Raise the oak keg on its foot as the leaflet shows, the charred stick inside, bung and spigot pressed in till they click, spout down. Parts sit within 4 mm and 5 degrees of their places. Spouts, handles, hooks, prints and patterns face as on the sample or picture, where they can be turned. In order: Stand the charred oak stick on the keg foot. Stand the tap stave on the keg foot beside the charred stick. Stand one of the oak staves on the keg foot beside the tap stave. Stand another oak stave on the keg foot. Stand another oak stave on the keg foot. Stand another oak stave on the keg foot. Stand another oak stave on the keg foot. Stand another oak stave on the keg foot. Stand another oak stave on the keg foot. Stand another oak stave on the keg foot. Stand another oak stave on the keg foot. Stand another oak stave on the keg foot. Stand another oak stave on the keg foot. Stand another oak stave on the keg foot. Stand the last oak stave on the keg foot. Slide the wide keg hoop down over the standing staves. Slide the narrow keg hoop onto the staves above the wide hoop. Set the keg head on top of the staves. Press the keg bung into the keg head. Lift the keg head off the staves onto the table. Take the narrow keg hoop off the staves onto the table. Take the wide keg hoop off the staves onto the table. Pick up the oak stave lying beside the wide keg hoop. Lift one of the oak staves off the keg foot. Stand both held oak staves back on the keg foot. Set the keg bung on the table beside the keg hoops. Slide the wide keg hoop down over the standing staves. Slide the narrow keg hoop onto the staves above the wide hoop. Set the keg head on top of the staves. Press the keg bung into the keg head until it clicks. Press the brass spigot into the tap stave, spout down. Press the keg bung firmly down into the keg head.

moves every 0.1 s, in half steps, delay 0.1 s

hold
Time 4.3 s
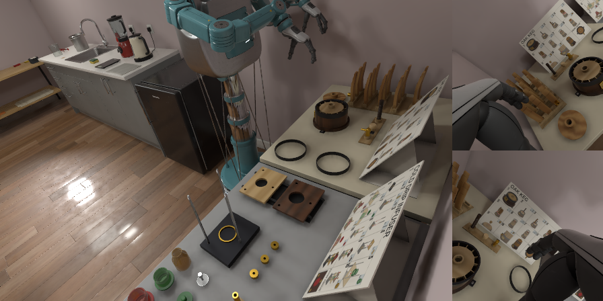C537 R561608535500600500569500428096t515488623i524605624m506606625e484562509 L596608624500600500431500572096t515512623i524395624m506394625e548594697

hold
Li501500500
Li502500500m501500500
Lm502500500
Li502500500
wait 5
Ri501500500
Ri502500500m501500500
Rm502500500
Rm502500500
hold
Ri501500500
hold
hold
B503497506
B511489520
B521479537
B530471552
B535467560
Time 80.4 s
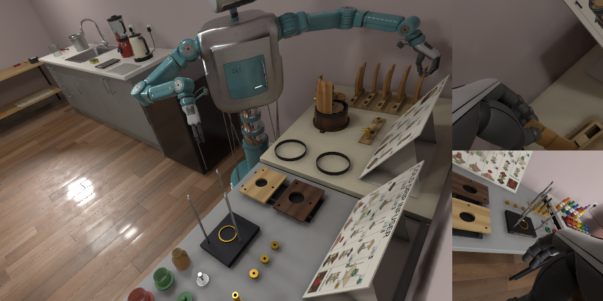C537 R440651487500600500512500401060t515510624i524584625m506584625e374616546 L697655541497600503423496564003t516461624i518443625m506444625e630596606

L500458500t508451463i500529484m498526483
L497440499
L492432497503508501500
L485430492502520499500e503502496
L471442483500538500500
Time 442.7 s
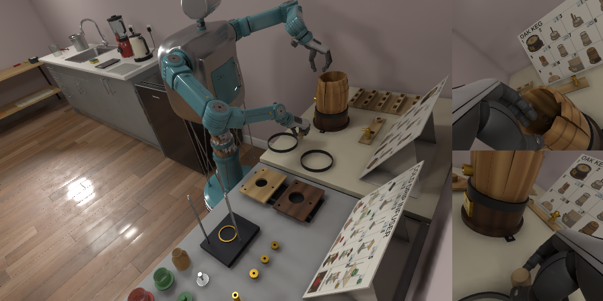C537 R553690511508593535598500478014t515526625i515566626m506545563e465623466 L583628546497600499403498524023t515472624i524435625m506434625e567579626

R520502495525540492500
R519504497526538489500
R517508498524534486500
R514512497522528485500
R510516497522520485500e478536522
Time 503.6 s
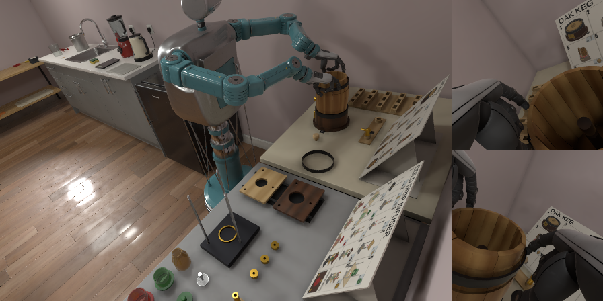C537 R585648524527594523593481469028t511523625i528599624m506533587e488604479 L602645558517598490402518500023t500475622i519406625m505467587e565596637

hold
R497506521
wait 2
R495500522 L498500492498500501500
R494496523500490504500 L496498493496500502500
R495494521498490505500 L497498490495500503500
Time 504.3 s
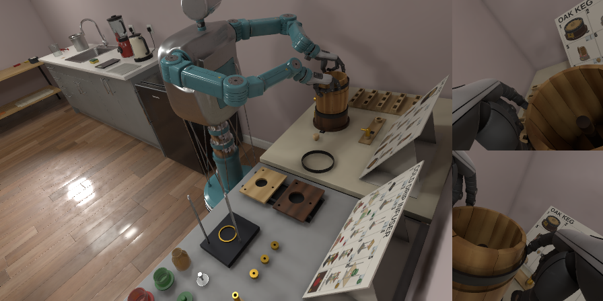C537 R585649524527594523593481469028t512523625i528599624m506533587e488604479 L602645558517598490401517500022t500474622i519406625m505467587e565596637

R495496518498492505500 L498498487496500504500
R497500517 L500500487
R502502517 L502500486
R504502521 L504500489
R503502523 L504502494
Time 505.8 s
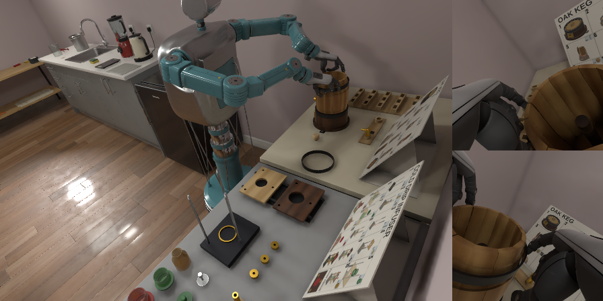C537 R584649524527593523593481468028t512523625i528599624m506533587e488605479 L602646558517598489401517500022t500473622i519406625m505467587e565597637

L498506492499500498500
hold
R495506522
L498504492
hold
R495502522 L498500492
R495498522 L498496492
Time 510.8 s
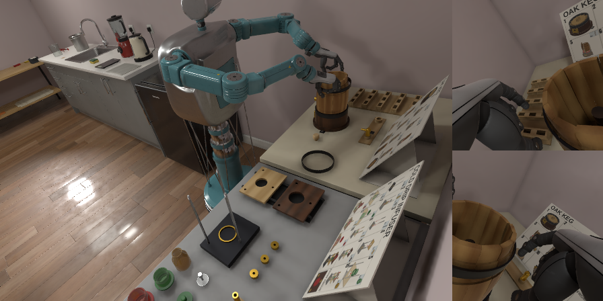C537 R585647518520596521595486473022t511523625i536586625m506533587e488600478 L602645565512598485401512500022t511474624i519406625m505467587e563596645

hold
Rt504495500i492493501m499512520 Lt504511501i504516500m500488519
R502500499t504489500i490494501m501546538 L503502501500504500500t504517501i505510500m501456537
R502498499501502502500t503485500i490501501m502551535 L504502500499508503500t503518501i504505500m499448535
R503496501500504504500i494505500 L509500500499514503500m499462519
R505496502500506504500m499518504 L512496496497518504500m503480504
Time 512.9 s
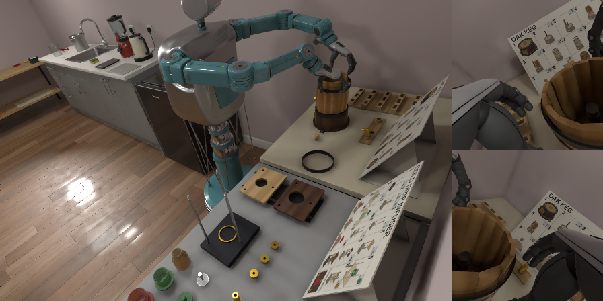C537 R588643520508598520592500461064t515507625i524587626m506587625e495596488 L611643561488598483417500555064t515493625i524414626m507414625e562592647

hold
R505510497505502502500 L501502493507500501500
R510518497510502502500 L502502486512500501500
R512518501512500501500 L502502481513500500500
R512512507512500501500 L500500482512498501500
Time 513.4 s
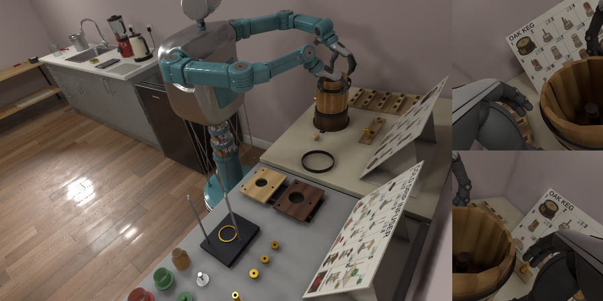C537 R590646520508597524592503460064t515507625i524587626m506587625e495597490 L611644559488598487417497556064t515493625i524414626m507414625e564592643

R511506513 L496500482
R510500515 L492502484
R508498516 L491502487
R506498513 L491500487
R505500511 L494500487
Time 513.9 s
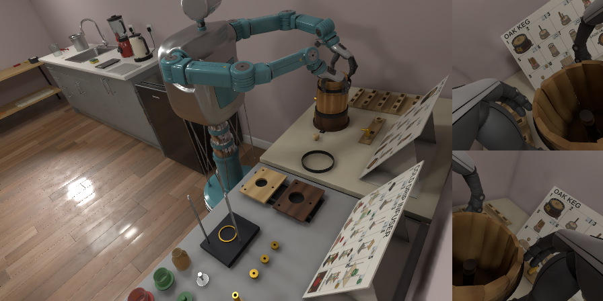C537 R592647523507596528591505460064t515507625i524587626m506587625e497598494 L610644555488599491416494555064t515493625i524414626m507414625e565592639

R506498513 L494500487
R506498513i501499500 L493502490t502500500m500501500
R504498513t504501500 L491502491t504495500i500502500m500503500
R501496515497498499500t504504500i501499500m500498500 L490502494496502500500t505491500i500505500m500504500
R497492517493498499500t505508500i501498500m500496500 L489502496491502500500t505489500i500506500m500505500
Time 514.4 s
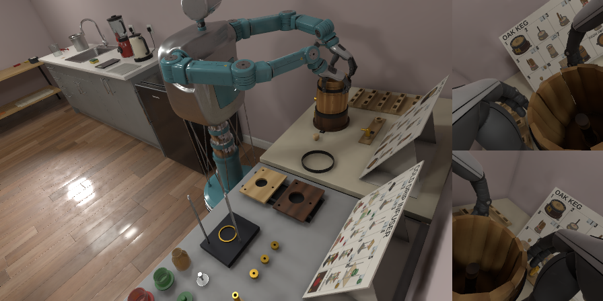C537 R593647524507596527591505460067t510505624i523587626m506587625e498597496 L609644553488599491416495555065t510494624i523413625m507415625e565592638

R496490520492500497500t505513500i500495500m500495499 L488502499489500501500
R497490517492500497500 L488502499489500501500t506491500
R498492514495498498500t505509501i501496500m500499500e502486504 L489504496491502500500t507494501i501505500m500499500
R498492514495498498500t506506501i501497500m500501501 L491504495493502499500t507496501m500498500
R499492512t506504501i502497500m500502501 L490504494t507498501i501504500
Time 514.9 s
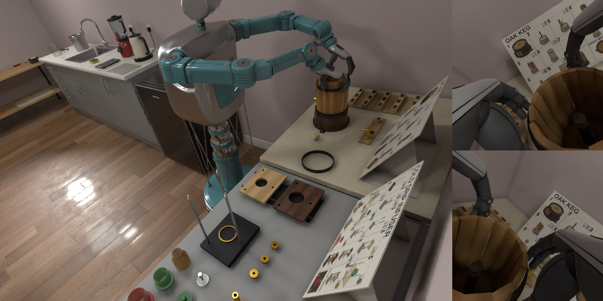C537 R592645526508598520591501460062t509508624i522588625m506582625e498595496 L608644555489598484417499555062t509492624i522412625m507419625e564593643

Rt506503500i502498500m500502500 Lm500498500
Rt506502500m500502500 Lt507498500
Li502503500
R503496510 Lt507499500i502502500m500499500
R504496512t506503501i501499500 L490506489
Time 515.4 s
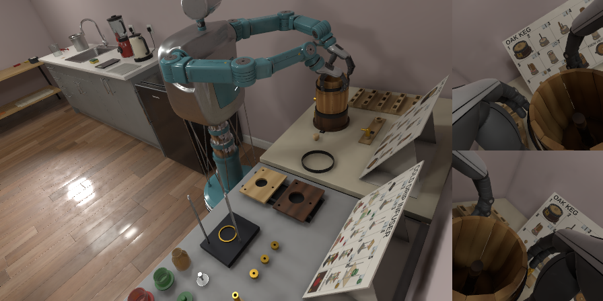C537 R592645526508598518591500460066t509506624i523588625m506585625e498595496 L608644555489598483417500555064t508494623i523413625m507416625e563593643

R504498516t506503501m500501500 L488506486
R504500518 L487508482t507498501
R505500520t507507501i501497501m500499500 L486508480
R506502521t508512501i502495501m500496500 L486510480m500499500
R507504523t509514501i502493501 L487512482
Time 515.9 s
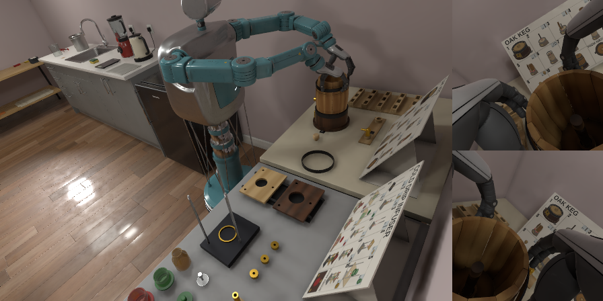C537 R593645526508598518591500459068t505505623i522590625m506584625e499595498 L607644553489598484416500555067t505495623i522411625m507416625e564593642

R505508524i502492500 L485516483
R504510527 L484518481t510493502i502507501m500502500
R504514527 L484520481t511488502i502509501m500504500
R504514527 L486518480t511486502i502510501
R503514525 L487518482
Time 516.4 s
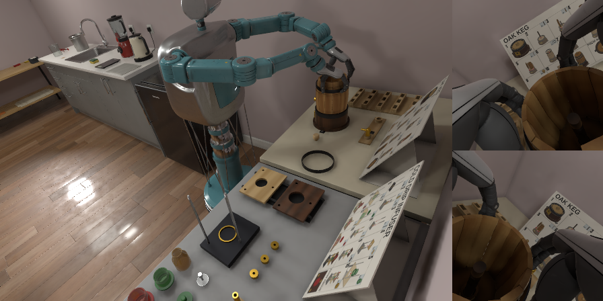C537 R593648527508598518591500459065t501506623i521591625m506581625e499596500 L607647553489598484416500554067t503496623i521410625m507418625e564594641

R503512525 L487518482
R504514527 L485520483t512487501m500501500
R503514528 L485520483
R504508527 L488512484
R504510527 L488512486
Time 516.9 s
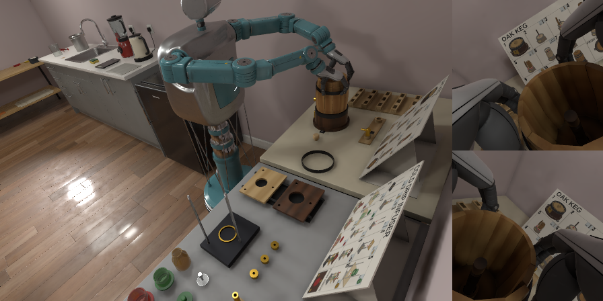C537 R593650526508598518591500459065t500507623i521591625m506581625e499597500 L607649552490598484416500554063t503493623i521410625m506419625e564596641

L488510486t512493501i503509500m500499500
Lt512495501i503508500m500498500
Lt512497501i503507500
Li502506501m500498500
Lt511497502m500498500
R503504523 L490504489t511497502i502505501
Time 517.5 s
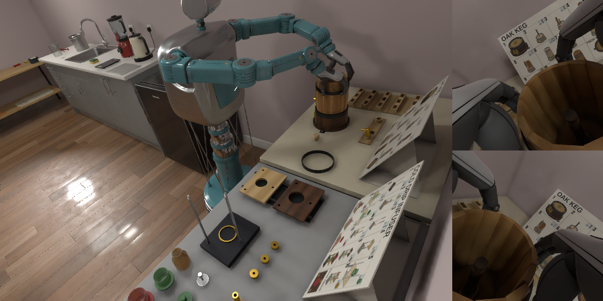C537 R593650526508598518591500459065t499506622i521591625m506581625e499598500 L607650552490598484416500555065t504494622i521410625m506417625e564596641

R500500518 L492500493t511498502
R497498513 L496498497t511494502i502507500
R494496505 L500496504t511490501i502508500m500502500
R493496499 L503494510t510487501i502509500m500504500
R492496493t509511500i500491500m500499499 L504494512
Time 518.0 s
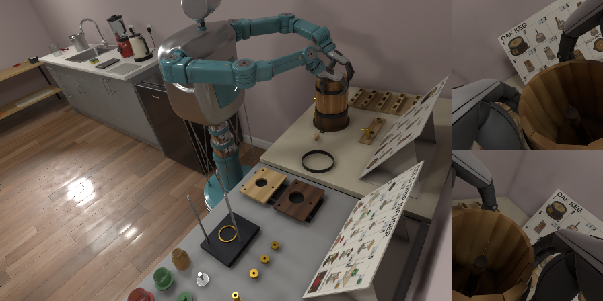C537 R592650526508598518592500460062t506509624i523589625m506581625e498598497 L607650554489598483417500555065t508494624i523412625m506417625e563596643

R489496487t508507500 L507496514498500501500i501508500e498490510
R487496482i500495500m500498500 L509496518t505494500i500507500m500502500
R488490479i501496500m500498500 L512490521t503497500i500505500m500502500
R490486480t502494500i501501500m500503501 L510486520t501505500i500498500m500497500
R494478487t501490500i501505500m500507500 L507478514t500509500i500493500m500493500
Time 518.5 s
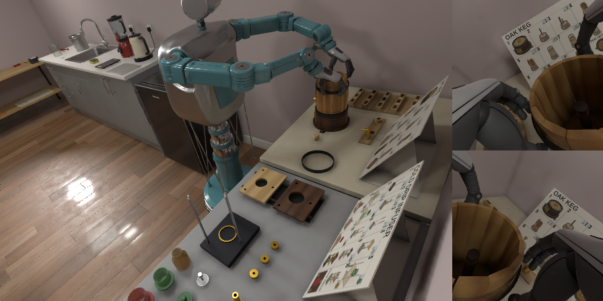C537 R589648522509598519592500460049t514517624i524581625m506579625e496597490 L610648558488598483417500555047t515483624i523421625m506421625e562594646

R497478495i500505500 L503476505t500509500
R499486498m500504500
hold
hold
R500488500 L500488500
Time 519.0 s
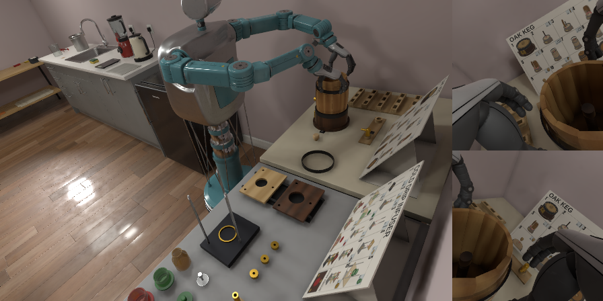C537 R589644521508598519592500460064t515507624i524586625m506586625e495596489 L610644560488598483417500555064t515493624i524414625m506414625e562593647

R500476500 L500478500
R500482500 L500480500
R502494499
L500500500
hold
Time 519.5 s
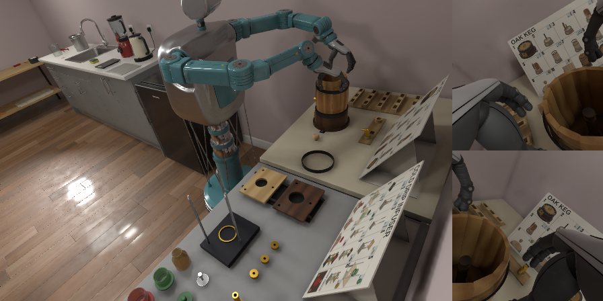C537 R589641520508598519592500460064t515507624i524586625m506586625e496594489 L610641560488598483417500555064t515493624i524414625m506414625e562592647

R501500502
R504500509500498500500 L495500498500498500500
R512500516500494500500 L489502496500492500500
R516502519500490500500 L486502494500488500500
R516502514500486500500 L484502490500488500500
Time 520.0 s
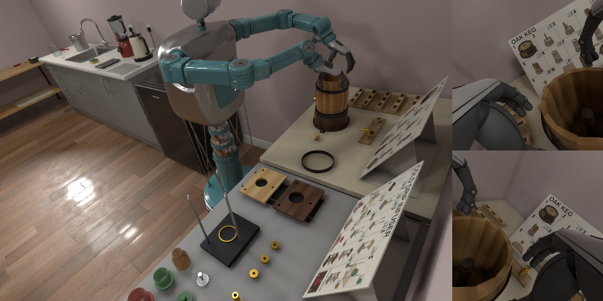C537 R590641523508598519593500463064t515507624i524586625m506586625e497594493 L609641559489598482415500552064t515493624i524414625m506414625e562592647

R516504510500486500500 L484504490500486500500
R513504509500488500500 L488506493500486500500
R508506507500492500500 L493508495
R505508506 L496508496
R503510501 L498510496
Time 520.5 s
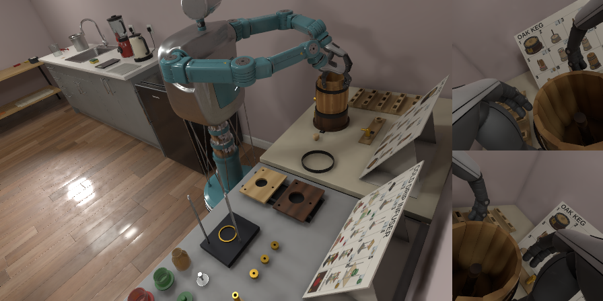C537 R593642525505598520596500472064t515507624i524586625m506586625e498595497 L606642557491598481410500544064t515493624i524414625m506414625e563592646

R500510500 L499510498
R500510500 L499512498
R501510502 L498514496
R501510502 L499516494
R503510501 L499512494t503499501
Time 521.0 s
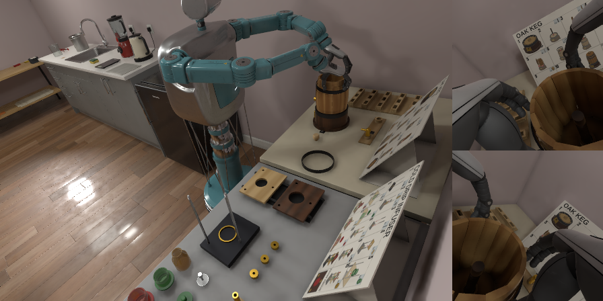C537 R594645526506598520596500472065t515507624i524586625m506586625e498596498 L605645557490598481410500544065t513494624i523414625m506414625e563594645

R501510502 L500510496
R501512502t501501501 L500512496
R502514504t502502501 L500512496t503497500i501501500
R502518504 L500510496t503496500
R502520504t503504501 L500510496t504495500i501501500
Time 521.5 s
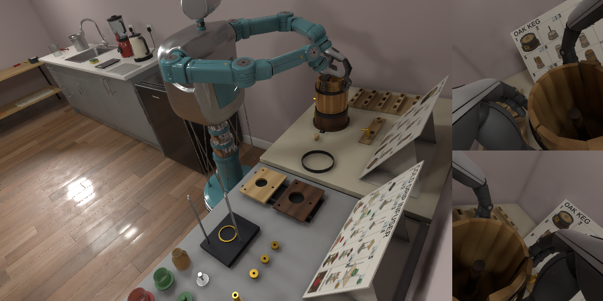C537 R594646526505598520596501472067t513504624i524586625m506586625e499597499 L605647556491598481410500544067t514496624i524413625m506414625e563595645

Rt504505501 Lt504494500
R501522502t504506501 L502506495
Rt505506500 Lt505494500i500502500
Rt505507500
Rt506507500 Lt505493501
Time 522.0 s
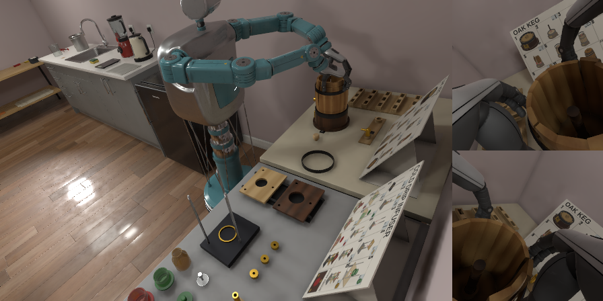C537 R594646526505598520596501473067t513505624i524587625m506586625e499597499 L605648556491598481410500544066t514494624i524413625m506414625e563595645

Lt506494501
Rt506507501i500498501 Lt506493501
R502520504t506508501
R502514504t507508501 L502500499
R502508504i500497500 L502498504
R501504502 L504496507t506495500
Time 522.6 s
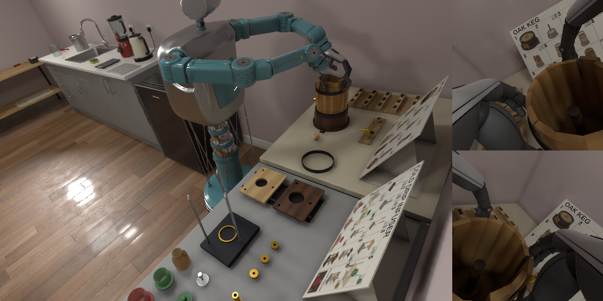C537 R594645526505598520596501473065t515507624i524587626m506586625e499597499 L605648557491598482410500544063t515492625i524413625m506414625e563595645

R500498500t506507500 L506494508i500503501
R500496496 L507488510i500502501
R499496489i500501500 L505484511t502498500i500499500
R495500485t501501500 L504482507t500501500
R493504481t497496500 L502480504t496504500
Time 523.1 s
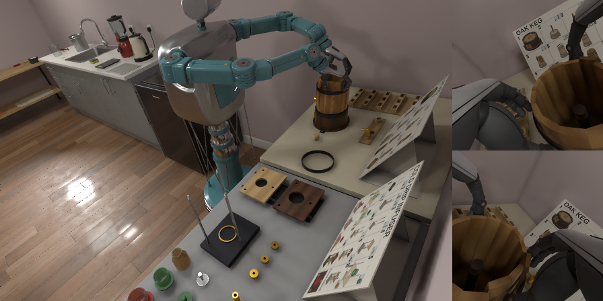C537 R593645524505598520596500472058t520513625i524585626m506586625e498597496 L606646559491598481410500544058t520488625i524415626m506414625e562594647

R495512485t495494500 L501482502
R496516488 L500486500
R497516495 L498490496t498502500
R500514500 L496494493
R503510505 L496498491
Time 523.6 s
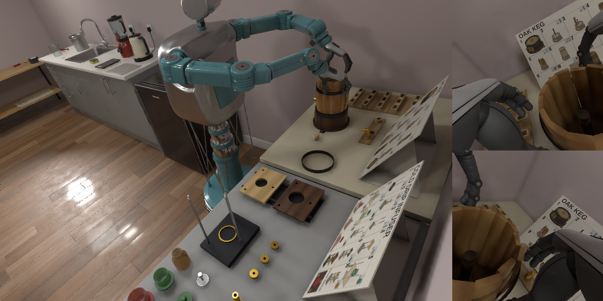C537 R592648521506598520596500472063t515508625i524586626m506586625e497599494 L606642558491598481410500544063t515492625i524414625m506414625e562592647

R503506510 L498500492
R504502512 L498502492
R504500509 L496502493e504492494
R504500509e504492507 L497502495e502494495
R502500508
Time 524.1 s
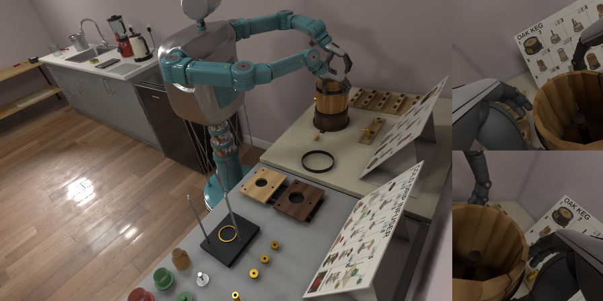C537 R593649523505598520596500472064t515508625i524586626m506586625e498598496 L605642557491598481410500544064t515492625i524414625m506414625e563592646

L499504498
hold
R501502502
hold
hold
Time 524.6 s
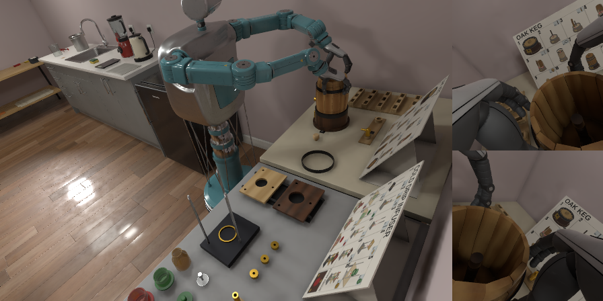C537 R593649524506598520596500472064t514507624i524586625m506586625e498598497 L605642556491598481410500544064t515493625i524414625m506414625e563592645

Ri500500499
R500500500
R498498496t502500499 Lt500500499
R496494491t502500500i501500500
R496486491
R497480495
R500476500t499500500 L500502500
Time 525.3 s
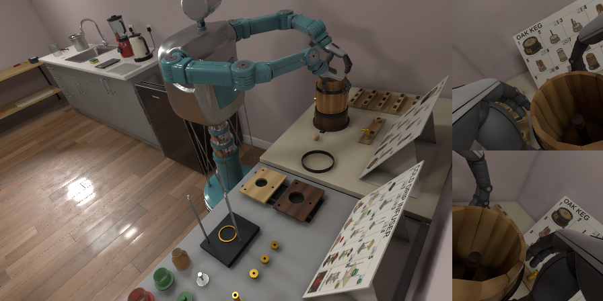C537 R593647523506598520596500472065t516507624i524587625m506586625e497597495 L605642556491598481410500544064t515493624i524414625m506414625e563592645

R502476504 Lt500500501
R504482507 L500502500
R505490511 L500502500
R505498511
R504502512 L502502499
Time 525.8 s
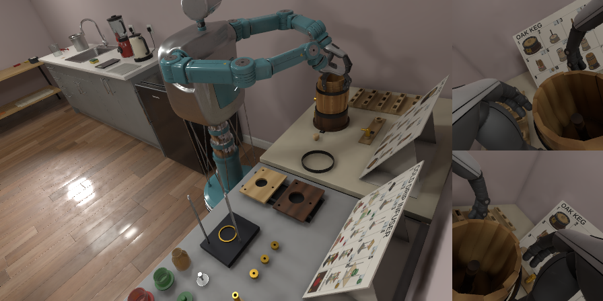C537 R593642524506598520596500472065t515507624i524586625m506586625e498595497 L605643556491598481410500544064t515493625i524414625m506414625e563592645

R501504506 L500504500
R502508504 L500508500
R501510502 L500510500
R501510502 L499510498
R501510502 L499510498
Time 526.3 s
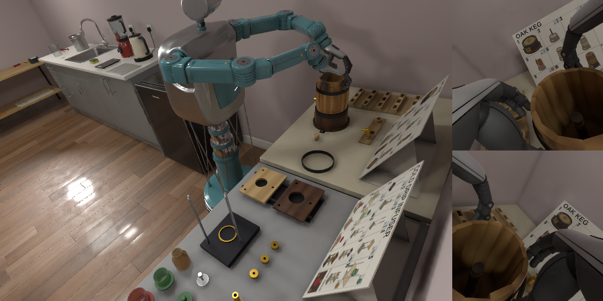C537 R594644526506598520596500472065t515507624i524587625m506586625e499596498 L605644556491598481410500544064t515493625i524414625m506414625e563593645

R501510502i499500500 L499510498
R501510502t501501500i499500501 L499510498
R501510502i499499501 L499512498
R501512502 L499514498t501500499
R502514504t503503501 L501512497
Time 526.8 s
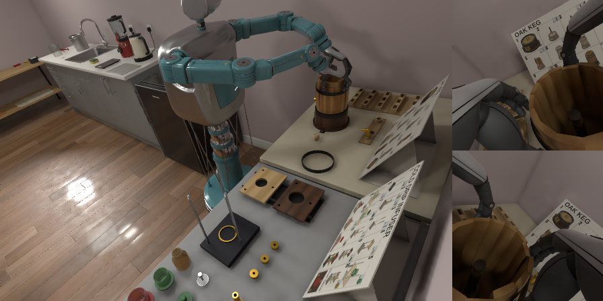C537 R594646526505598520596500472067t513505624i523587626m506586625e499597498 L605647556491598481410500544065t514493625i524413625m506414625e563594645

R503516505 L501510497
R501518506t504504501 L499510498t501499500i500502500
R501520506t505505501i501499500 L499510498t502499500
R501522506t505506501
L502506499
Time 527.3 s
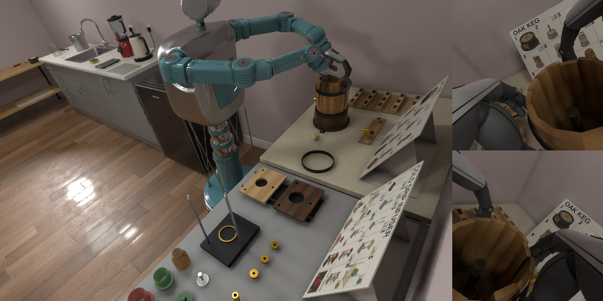C537 R594646526506598520596500472067t513505624i523586626m506586625e499597499 L605648556491598481410500544065t515493624i523413625m506414625e563595644

Rt506507500 Lt502498501
Ri501499500 Li500503500
Rt507507500 L501502497
R503520505t507508501 L502502499
R503514505i501499500 L504500503
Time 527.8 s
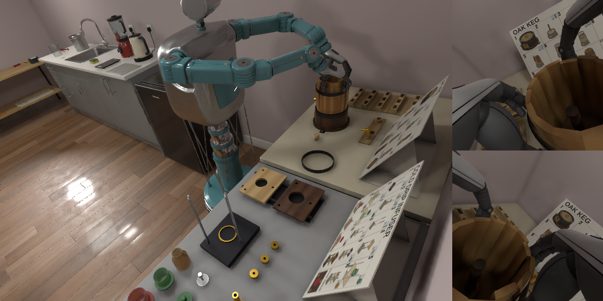C537 R594646526505598520596500472067t513505624i524587625m506586625e499597499 L605649556491598481410500544065t515493624i523413625m506414625e563595644

R502506504t508509501 L506500508
R501500502i501498500 L506498513i501503500
R499492498 L506496517
R497490495i500498500 L508494516t499500500i501501501
R494492487499504498500 L508494512500504500500t499501500
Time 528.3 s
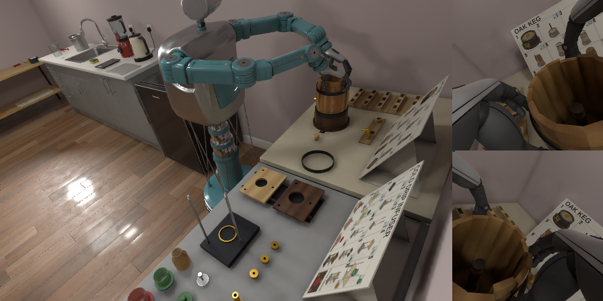C537 R594645526505598520596501473060t519511625i525586625m506586625e498596497 L606648559491598481410500544062t516492625i524416625m506414625e562595647

R488498481499508498500t500502499i499500500 L510494506502508499500i500499500
R485504478500510500500t498499499i499501500 L511494504500508500500i499498500
R482508482500512500500t495495500 L509494500500510500500
R484510490500514500500t495494500e490500480 L510496497500512500500i500499500
R487510497500512500500e494498487 L509498496500512500500
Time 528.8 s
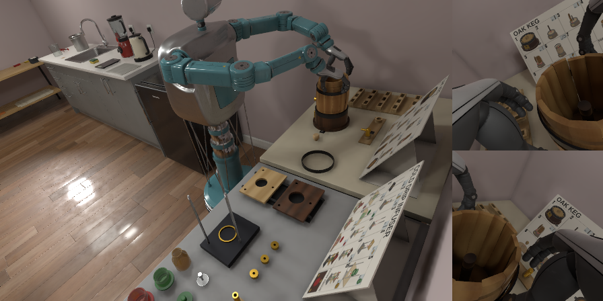C537 R590646521508598519594500465061t518511624i524586625m506586625e496597491 L609647560490598482414500551064t516492625i524414626m506414625e562594647

R493506499500510500500 L507498496500510500500
hold
hold
hold
R500502500 L499500498
R502508499509500500500 L501500493506502499500
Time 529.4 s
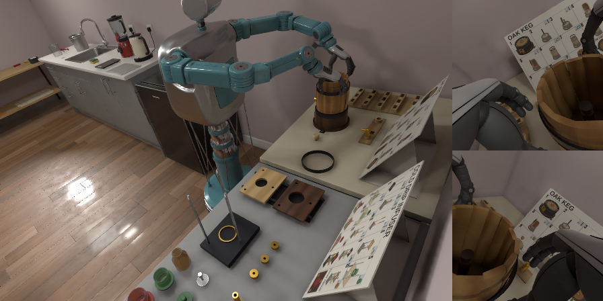C537 R589647521509598519591500459064t515508624i524586625m506586625e496597490 L610646559488598483417500555064t516492625i524414626m506414625e562594646

R504514498515500499500 L501496488514502497500
R505516497515500499500 L498494483517500498500
R507512501513500498500 L496496484513498498500
R508506507 L496500487506500499500
R506502513 L493502486
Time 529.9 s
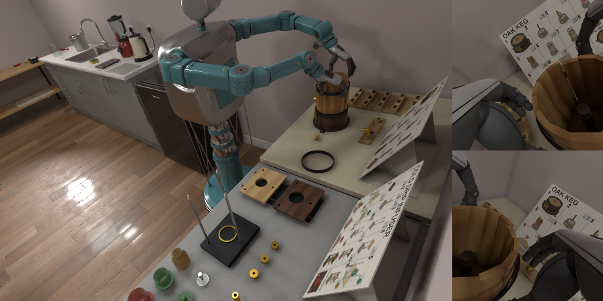C537 R590649521510595529591503459064t515508624i524586625m506586625e495600490 L609646556490599493417495555064t516493625i524414626m506414625e565592640

R507498514 L493502486
R506498513 L493502486
R506498513 L492502488e503494492
R507498514 L492502488
R505494515496498500500t504502500 L492504488494500501500t504499500
